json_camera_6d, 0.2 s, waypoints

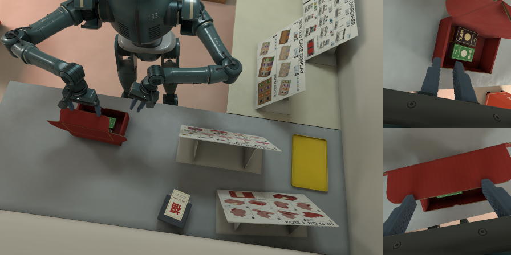R -427 -69 1109, -12 54 84, -98 -21 -1, 100. L -239 -84 1176, -50 53 68, -86 -33 -38, 20. Base. Camera 1313, 8 -35 -93
{"right": {"position": [-0.427, -0.069, 1.109], "rotation": [-0.170, 0.819, -0.548, -0.978, -0.207, -0.006], "gripper": 0.100}, "left": {"position": [-0.239, -0.084, 1.176], "rotation": [-0.016, 0.780, -0.625, -0.864, -0.326, -0.385], "gripper": 0.020}, "base": [0.000, 0.000, 0.000]}

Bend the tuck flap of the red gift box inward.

{"right": {"position": [-0.425, -0.074, 1.136], "rotation": [-0.155, 0.791, -0.592, -0.980, -0.199, -0.009], "gripper": 0.100}, "left": {"position": [-0.239, -0.084, 1.175], "rotation": [-0.016, 0.780, -0.625, -0.864, -0.326, -0.384], "gripper": 0.020}, "base": [0.000, 0.000, 0.000]}
